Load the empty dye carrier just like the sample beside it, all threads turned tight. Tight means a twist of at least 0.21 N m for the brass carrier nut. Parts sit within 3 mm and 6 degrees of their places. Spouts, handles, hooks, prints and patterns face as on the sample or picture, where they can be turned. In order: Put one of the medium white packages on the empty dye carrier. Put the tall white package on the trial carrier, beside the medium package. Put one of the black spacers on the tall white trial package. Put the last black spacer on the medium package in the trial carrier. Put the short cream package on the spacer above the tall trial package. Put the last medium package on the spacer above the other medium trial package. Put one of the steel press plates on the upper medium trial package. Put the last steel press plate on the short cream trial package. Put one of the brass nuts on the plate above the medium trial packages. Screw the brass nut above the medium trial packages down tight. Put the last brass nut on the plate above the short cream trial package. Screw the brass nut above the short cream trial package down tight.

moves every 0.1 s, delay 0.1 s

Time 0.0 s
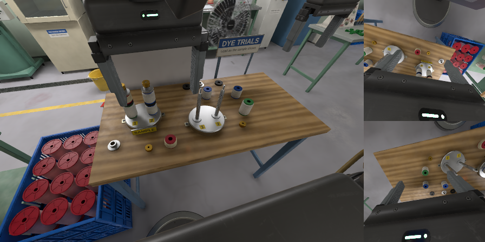C549 R586539360500600500404500473110e598475297 L487535298500600500404500473110e430464260 E485549

hold
E491499
E467498
E434496
E400494
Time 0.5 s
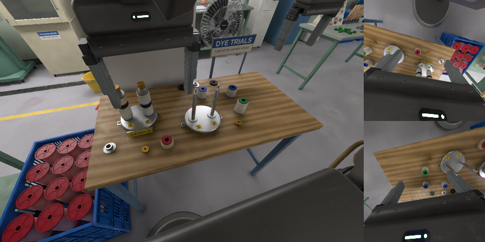C549 R572540368500600500407500463110e590475308 L480535296500600500407500463110e428464253 E478549

E374493
E360492
E362492
E378493
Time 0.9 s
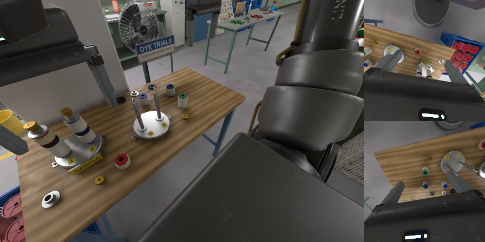C547 R502540387500600500434500425110e545475342 L453536281500600500434500425110e426464219 E451547

E408494
E444497
hold
hold
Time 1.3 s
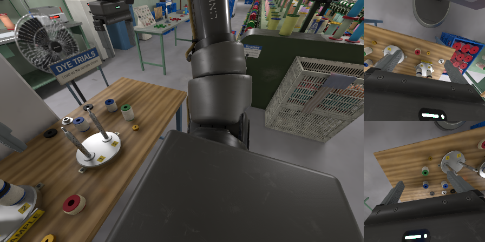C546 R443541378500600500467500406110e501476351 L437536261500600500467500406110e435465193 E430546

hold
hold
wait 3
B500500496
B500500488
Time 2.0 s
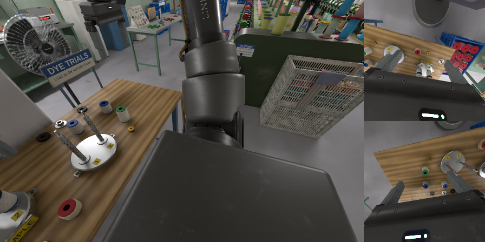C546 R440541376500600500469500405110e498476351 L437536260500600500469500405110e436465191 E428546

B500500479
R502500501 B500500472
B500500464
B500500457
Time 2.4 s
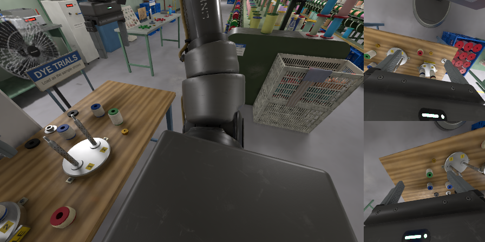C546 R440541377500600500469500405110e497476351 L437536260500600500469500405110e437465190 E428546

B500500449
B500500444
R501500500 L501500500 B500500437
B500500432
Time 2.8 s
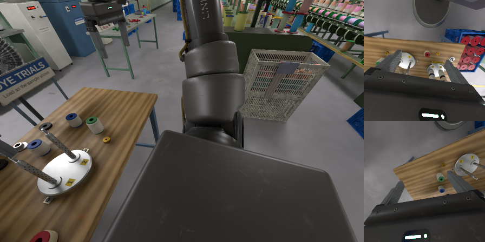C546 R440541377500600500469500405110e496476351 L437536260500600500469500405110e437465190 E428546

B500500427
B500500424
R501499500 B500500420
L500499500 B500500417
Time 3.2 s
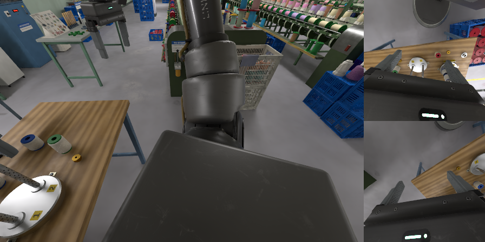C546 R441541377500600500469500405110e499476352 L437536260500600500469500405110e436465191 E428546

B500500415
B500500413
L501500500 B500500414
B500500414
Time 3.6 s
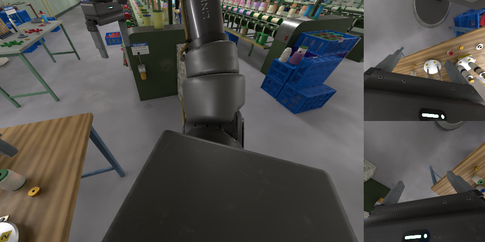C546 R441541377500600500469500405110e495476351 L437536260500600500469500405110e438465189 E428546

B500500414
B500500416
B500500420
B500500423
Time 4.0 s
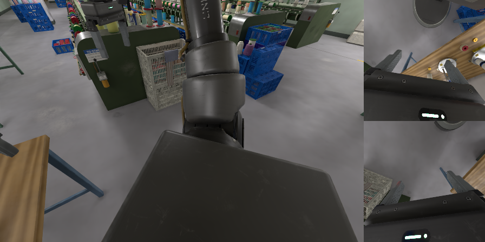C546 R441541377500600500469500405110e495476351 L437536260500600500469500405110e438465189 E428546

B500500426
B500500430
B500500435
R500500499 B500500442
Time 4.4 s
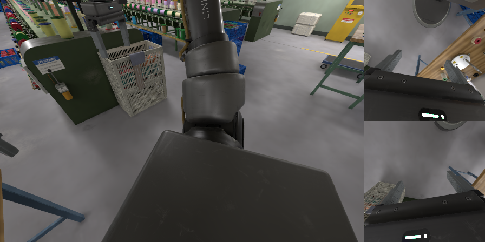C546 R441541377500600500469500405110e496476351 L437536260500600500469500405110e437465190 E428546

R499500499 L500500499 B500500449
B500500456
B500500462
B500500470
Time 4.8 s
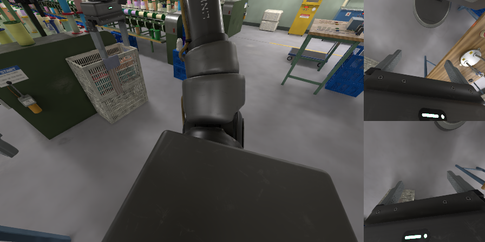C546 R440541377500600500469500405110e497476351 L437536260500600500469500405110e437465190 E428546

R499500499 B500500478
B500500486
L499500498
R499499499 B506500499
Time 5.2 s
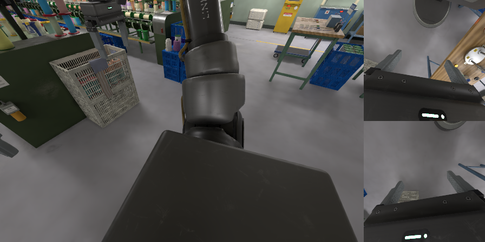C546 R440541376500600500469500405110e498476351 L437536260500600500469500405110e436465191 E428546

R499499499 B517500500
B531500500
B543500500
B553500500
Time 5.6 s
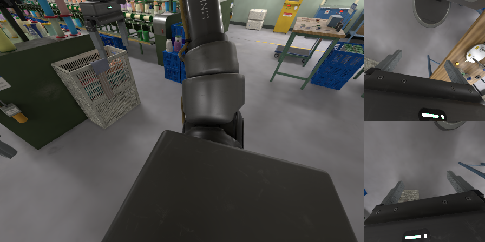C546 R440540377499600500469500405110e499476351 L436536260499600500469500405110e437465191 E428546

B561500500
B565500500
B565500500
B564500500
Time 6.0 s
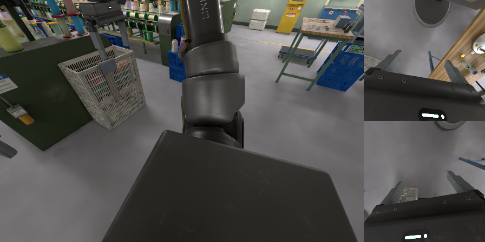C546 R440540376500600500469500405110e501476350 L437536260500600500469500405110e440465190 E428546

B558500500
B551500500
B540500500
B527500500
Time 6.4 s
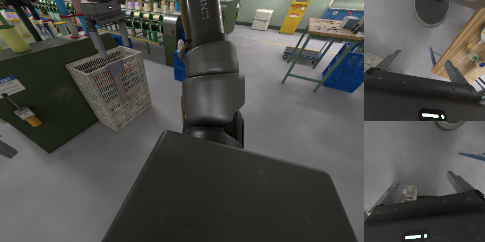C546 R440541376500600500469500405110e501476350 L437536260500600500469500405110e439465190 E428546

B513500500
B504500502
B499500508
B499500517
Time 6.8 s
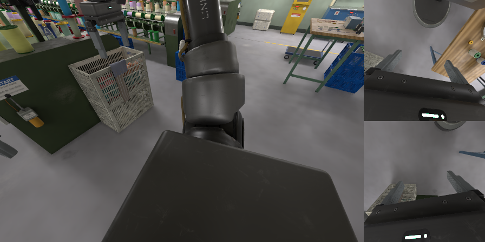C546 R440541376500600500469500405110e498476351 L437536260500600500469500405110e436465191 E428546

B500500526
R496501499 B500500534
B500500542
B500500548
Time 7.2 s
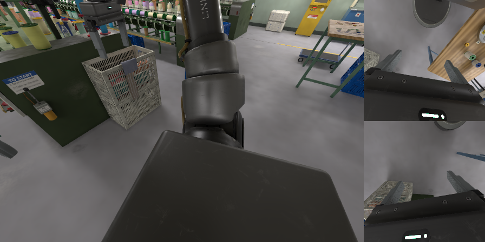C546 R440541376500600500469500405110e500476351 L437536260500600500469500405110e436465192 E428546

L501499498 B500500554
R499499499 B500500560
B500500566
B500500571
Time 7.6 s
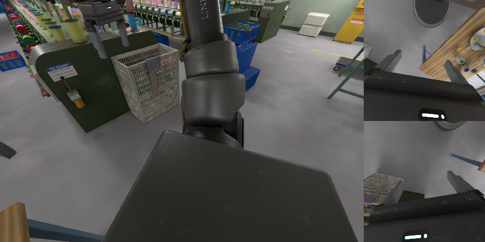C546 R440540376500600500469500405110e501476351 L436536259500600500469500405110e435465193 E428546

B500500576
B500500580
R500499498 B500500583
B500500585
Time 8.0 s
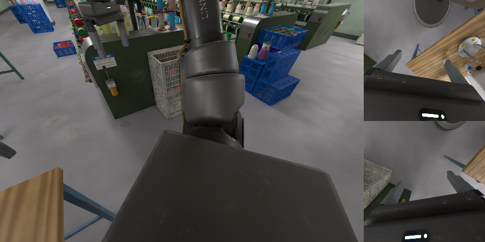C546 R440541376500600500469500405110e501476351 L436536259500600500469500405110e435465193 E428546

B500500586
B500500586
B500500588
B500500585
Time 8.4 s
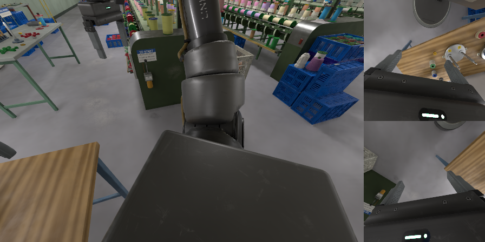C546 R439541376500600500469500405110e498476351 L436536259500600500469500405110e436465191 E428546

B500500584
B500500580
B500500579
R501500500 B500500574
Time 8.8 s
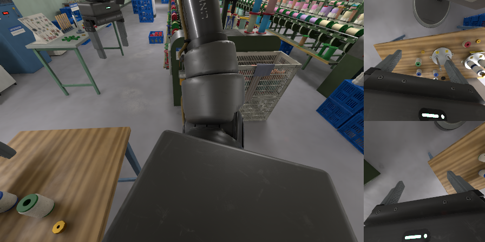C546 R439541376500600500469500405110e501476351 L436536259500600500469500405110e435465193 E428546

B500500568
B500500563
B500500558
B500500552
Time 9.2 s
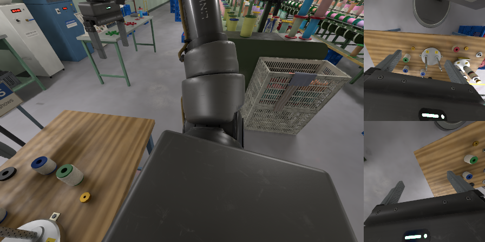C546 R440541376500600500469500405110e498476351 L436536260500600500469500405110e436465191 E428546

R501500500 B500500543
B500500536
B500500529
R501500501 L501500501 B500500521
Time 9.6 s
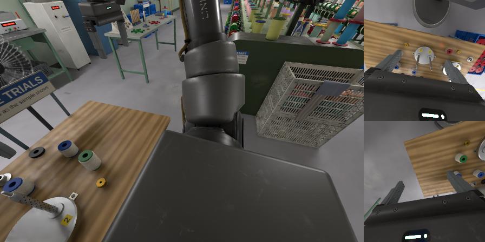C546 R440541376500600500469500405110e499476352 L436536260500600500469500405110e436465192 E428546

B500500513
R502500501
hold
hold
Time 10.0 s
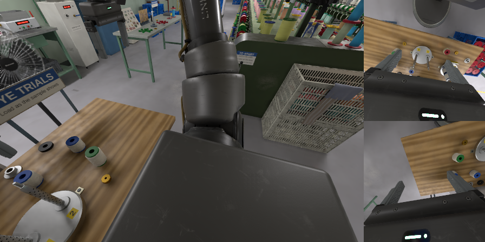C546 R440541376500600500469500405110e498476352 L437536260500600500469500405110e436465191 E428546

hold
R499499499
hold
hold
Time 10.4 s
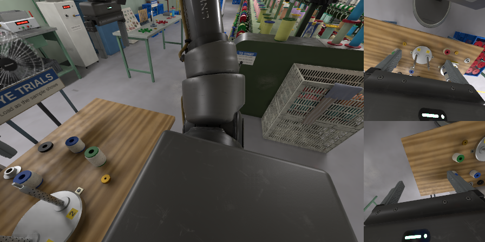C546 R440541376500600500469500405110e498476351 L436536260500600500469500405110e436465191 E428546

hold
E503500
E517500
E542501
E573502
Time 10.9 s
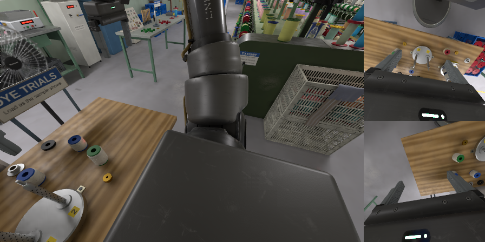C546 R445540378500600500466500406110e502476351 L437536262500600500466500406110e435465193 E430546

E605504
E632505
E650505
E659505
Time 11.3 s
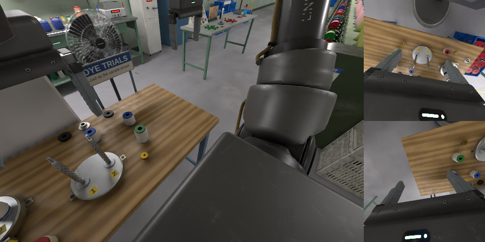C547 R512540387500600500429500430110e553476338 L456536284500600500429500429110e425464223 E455547

E659505
E649505
E631505
E603504
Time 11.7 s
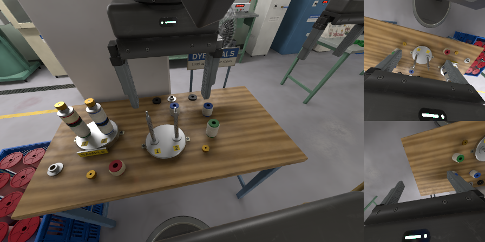C548 R604540345500600500401500488110e606475282 L497536298500600500401500488110e435464269 E493548

E569503
hold
hold
hold
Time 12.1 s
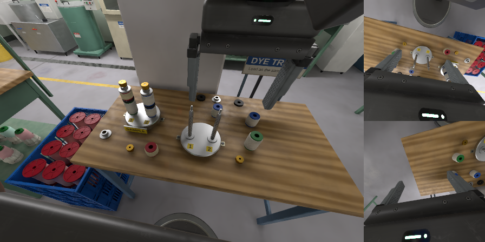C549 R633540308500600500402500517110e616475247 L517535295500600500402500517110e449464286 E510549

hold
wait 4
R501499499500499500500
R503498497501498500500
R505497494502496501500
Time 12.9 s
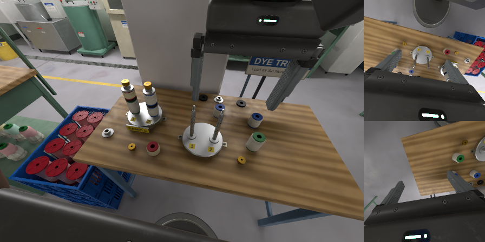C549 R634539307500600500402500518110e616475246 L517535295500600500402500518110e449464286 E511549

R506496491503494501500
R508496488504492501500
R510496486504490502500
R512495484505489502500
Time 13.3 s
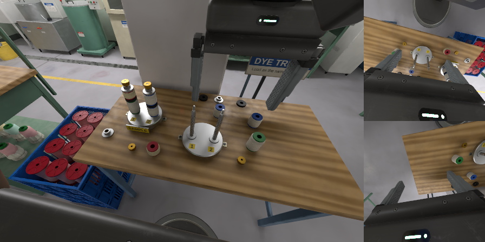C549 R636538304499600504401498510110e618475241 L517535295500600500402500518110e449464286 E511549

R513495482506487502500
R513496480507485502500
R513498478508483502500
R513500478509481501500
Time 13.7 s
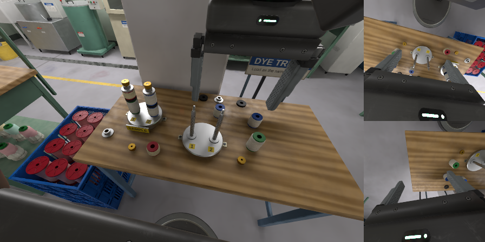C549 R641536297494599512400495491110e623477230 L517535295500600500402500518110e449464286 E511549

R512502478510479501500
R511504478511477501500
R510507479513475500500
R508509481514473499500
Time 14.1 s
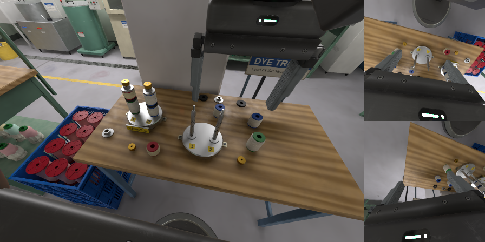C549 R646537288487596523407496462110e629483215 L517535295500600500402500518110e449464286 E511549

R505511484516471499500
R501511488518470499500
R498511492520470498500
R495509497522470497500
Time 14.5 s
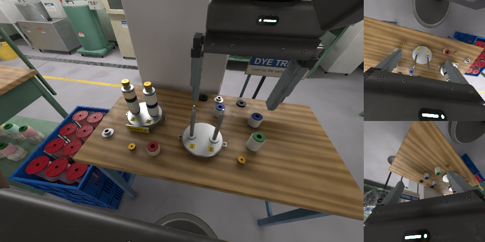C549 R649541281476590537429510430110e635495201 L517535295500600500402500518110e449464287 E511549

R492507502523471497500
R488504507526470496500
R484502511528469495500e518546492
R482499514529469493500e518546499
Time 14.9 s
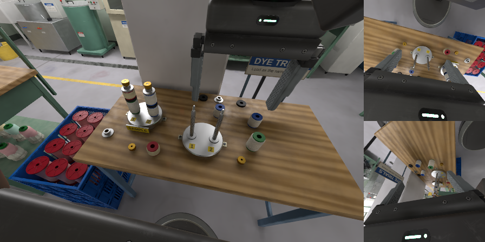C549 R646544281461576552464539415110e642511192 L517535295500600500402500518110e449464287 E511549

R478497517530469491500e517544506
R475493520532469490500e515541510
R471489522534468489500e515539517
R469487522534470488500e513534523
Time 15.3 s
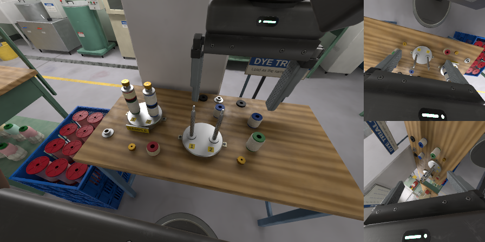C549 R636543289441555559511578438110e650533195 L517535295500600500402500518110e449464287 E511549

R469491524532472488500e512529528
R473501528527476489500e511525535
R476514533519481490500e510520538
R477522538514485490500e508515541
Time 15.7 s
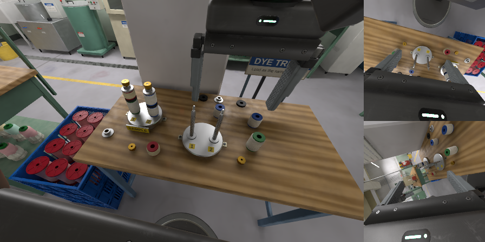C549 R625540298428542555538590480110e654542204 L517535295500600500402500518110e449464287 E511549

R477527538510486490500e505510542
R476525536509486489500e503503541
R474522534509486487500e501495540
R474520531509487485500e499490538
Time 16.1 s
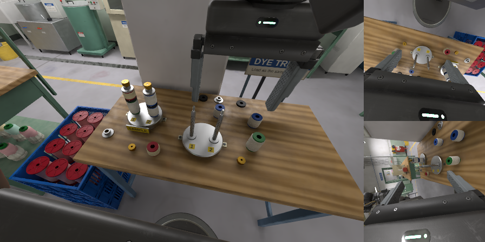C549 R616550313423544547552585504110e656546221 L517536295500600500402500518110e449464287 E511549

R475518528508487484500e497484537 Le500499500
R478517525507487483500e495480534
R482514522507488482500e493477531
R486512519507488482500e492475528
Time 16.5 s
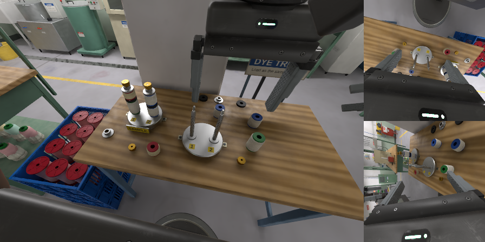C549 R605558326427558537568568528110e654537240 L517535295500600500402500518110e449464286 E511549

R490511516507489482500e491474523
R494509514506490481500e490472520
R498507512506491481500e489472517
R501505510505491482500e489472514
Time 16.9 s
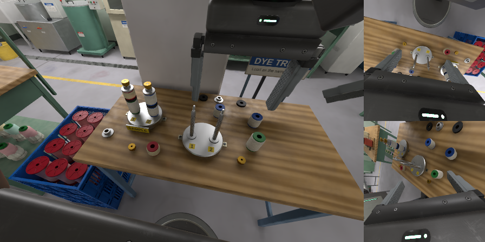C549 R601562332437570533576548543110e652529247 L517535295500600500402500518110e449464286 E511549

R504503508505492483500e489473511
R507501507504493484500e489473508
R509500505504494485500e489475506
R510499504503495486500e489477504
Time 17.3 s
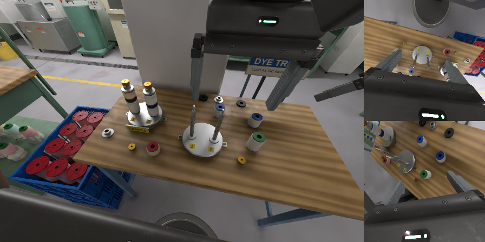C549 R603564336453583532580524556110e646516252 L517536295500600500402500518110e449464286 E511549

R511498503503495487500e490480502
R511497502502496489500e491482502
R510496502501497491500e492484501
R509497501501498492500e493486500
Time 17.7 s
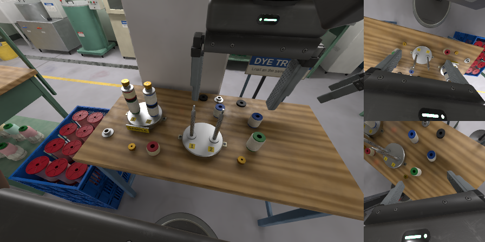C549 R607563337465588532579509561110e643510253 L517535295500600500402500518110e449464286 E511549

R507498501501498493500e495490499
R506498500501499495500e497493499
hold
R501499500500500499500
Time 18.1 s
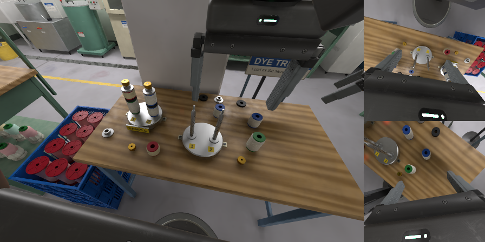C549 R611562337473590533578501563110e641505252 L517535295500600500402500518110e449464286 E511549

hold
hold
hold
hold
L501503505499498500500
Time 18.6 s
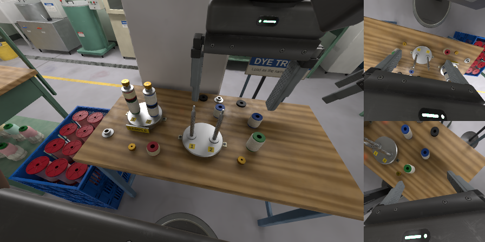C549 R611562337473591533577500563110e641505253 L517536295500600500402500518110e449464286 E511549

L502506511498496500500
R500500500 L505511519497493500500
L507514526495490501474
L509519534493486501500
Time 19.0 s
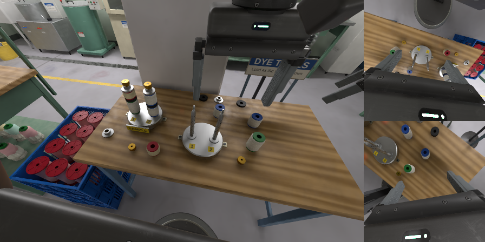C549 R611562337473591533577500563110e641505253 L519539302500600495400500509105e453467292 E511549

L511523540491482500500
L512526544490479499500
L512527546489477498500
L513527546488475497500
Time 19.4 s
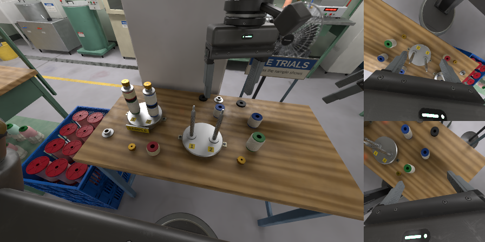C549 R611562337473591533577500563110e641505253 L523548317502599483401500485084e457474302 E511549

L514527544488474496500
L515528544488473495500
L515530544489472493500
L515531542489472492500
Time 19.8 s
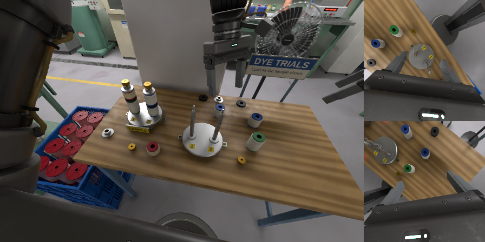C549 R611562337473591533577500563110e641505253 L529559335516594470413499451084e460489317 E511549

L516533542490472491500
L517534541491472489500
L518535540492472488500
L518536539493472488500
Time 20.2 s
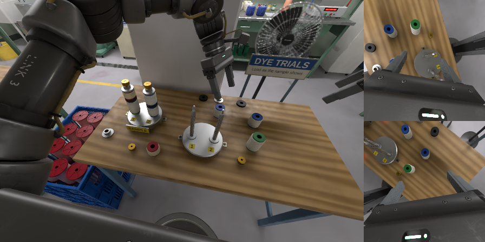C549 R611562337473591533577500563110e641505252 L536573352541586468439500421084e455508331 E511549

L517537538494473488500
L517538538496474487500
L516540538497475487500
L516539536498477488500
